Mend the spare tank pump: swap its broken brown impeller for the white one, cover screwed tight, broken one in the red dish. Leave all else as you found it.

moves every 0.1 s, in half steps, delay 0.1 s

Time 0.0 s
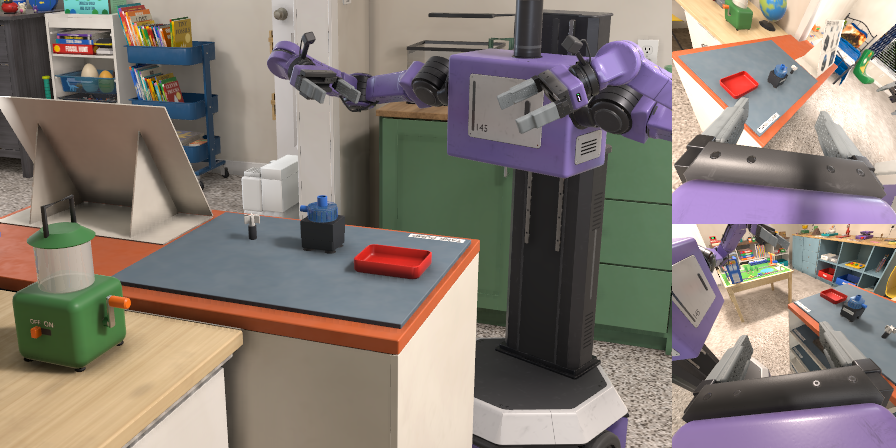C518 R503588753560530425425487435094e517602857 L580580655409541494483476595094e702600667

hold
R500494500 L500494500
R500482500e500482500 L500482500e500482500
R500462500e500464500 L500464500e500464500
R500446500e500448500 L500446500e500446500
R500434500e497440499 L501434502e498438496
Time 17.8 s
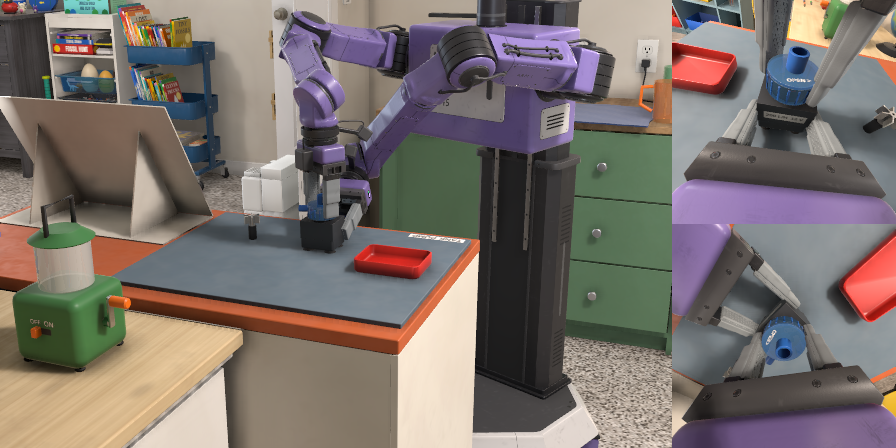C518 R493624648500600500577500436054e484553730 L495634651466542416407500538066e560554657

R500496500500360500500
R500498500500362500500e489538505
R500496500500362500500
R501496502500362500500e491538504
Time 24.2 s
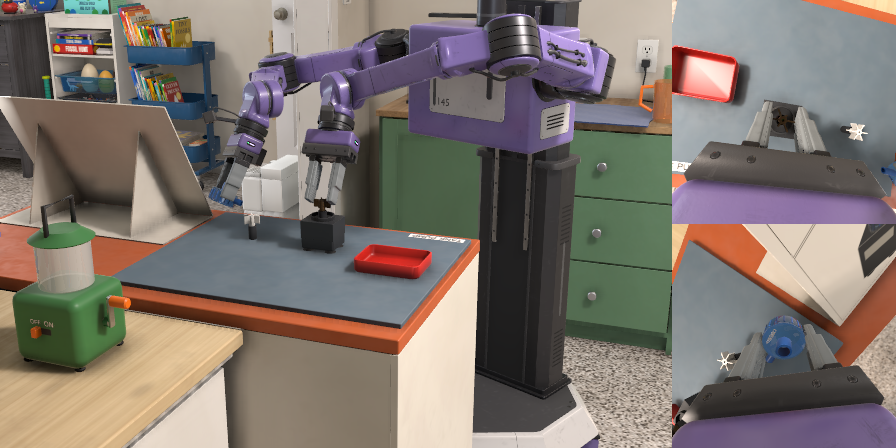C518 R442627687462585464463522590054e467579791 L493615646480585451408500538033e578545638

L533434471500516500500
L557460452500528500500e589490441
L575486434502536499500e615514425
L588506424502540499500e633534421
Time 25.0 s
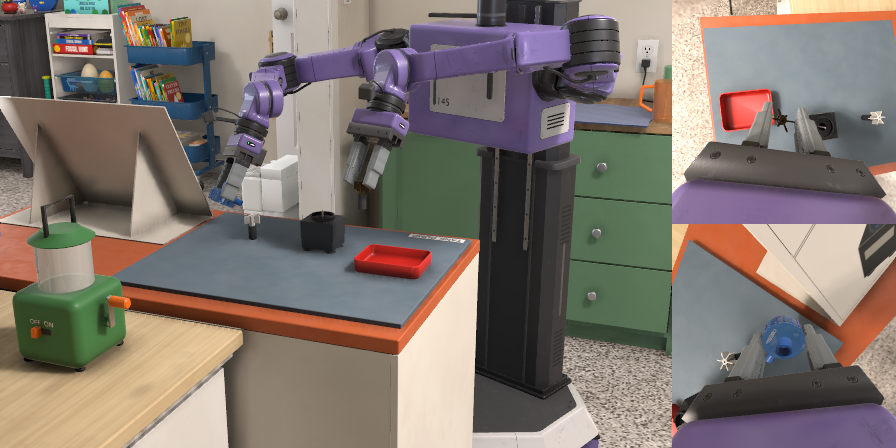C518 R442627687462585464463522590054e467579791 L516607626463585462429500570033e615549620

L560564450500528500500
L538572469500518500500
L519562484
L506540495
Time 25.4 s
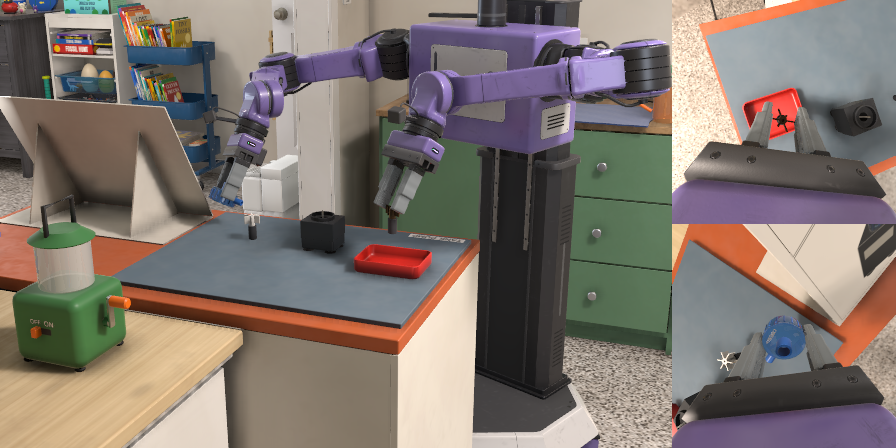C518 R442627687462585464463522590054e467579791 L524617619458585468438500579033e628557618

hold
hold
hold
hold
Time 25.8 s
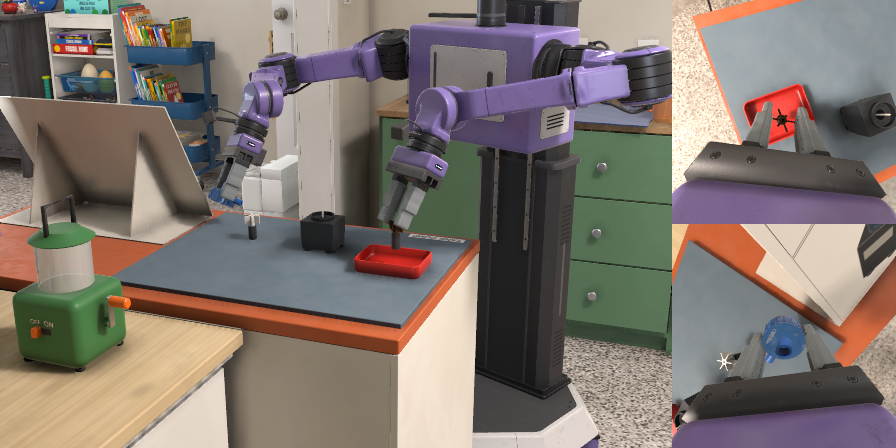C518 R442627687462585464463522590054e467579791 L524620619458585468439500579033e628558618

L501516502
L501532502
L501542502
L500536500
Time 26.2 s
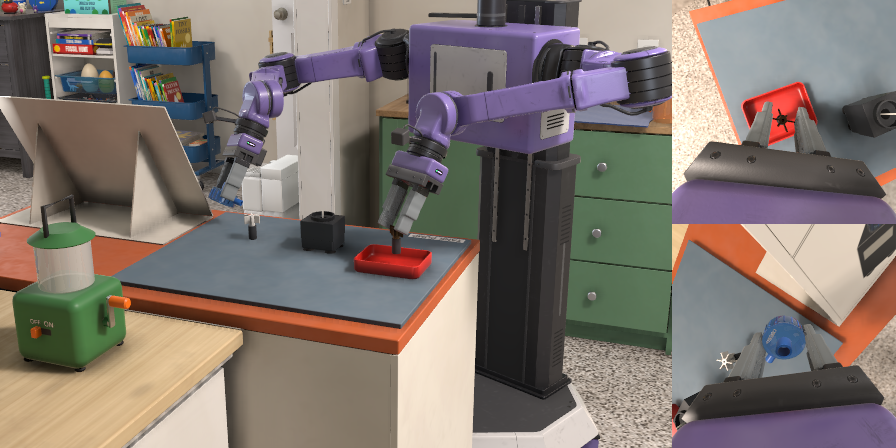C518 R442627687462585464463522590054e467579791 L524625619458585468439500579033e627559618

L500526500
L500518500e499516498
L500508500e504512498
L500504500500500500523e502508499
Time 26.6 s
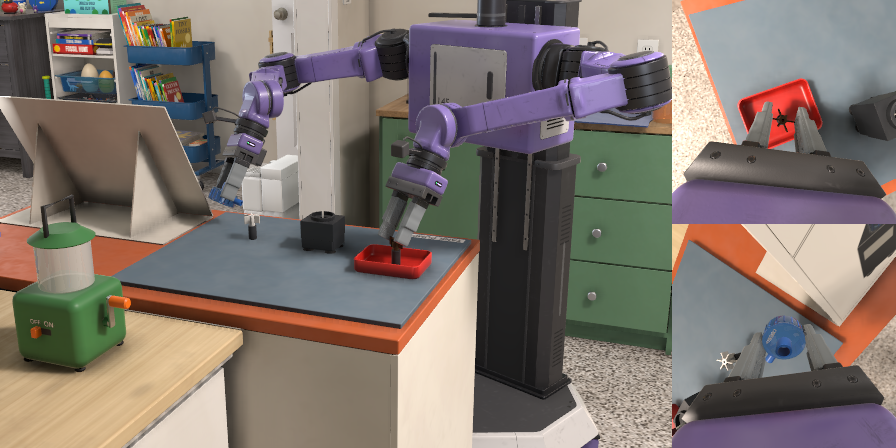C518 R442627687462585464463522590054e467579791 L524628619458585468439500579033e626561617

hold
hold
hold
L500494500
L500474500
